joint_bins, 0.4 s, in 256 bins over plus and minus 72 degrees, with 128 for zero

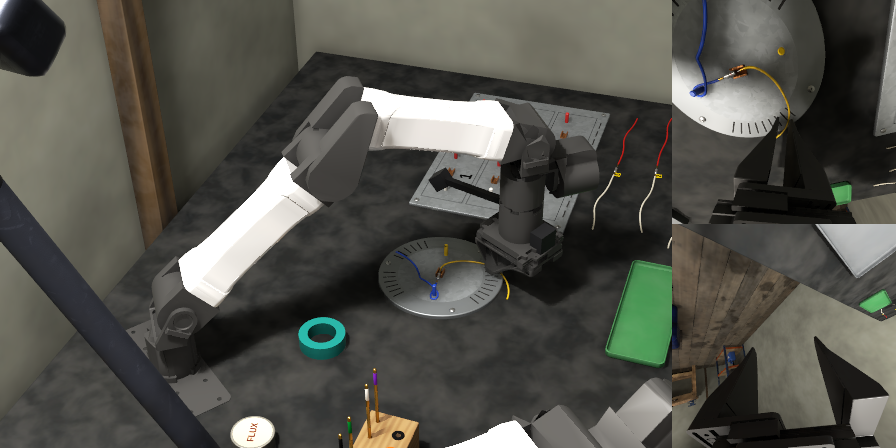R joints -9 -40 139 37 82 5, 300 -308 123, 70 4 -72, 11 98 16, 75. L joints 18 49 58 72 93 -63, 511 203 22, 4 4 -100, 99 15 5, 14. Camera -276 -746 1017, 39 70 -60, 85 -53 -5

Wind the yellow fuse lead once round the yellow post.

128 128 128 128 128 128 255 128 128 130 125 128 130 47
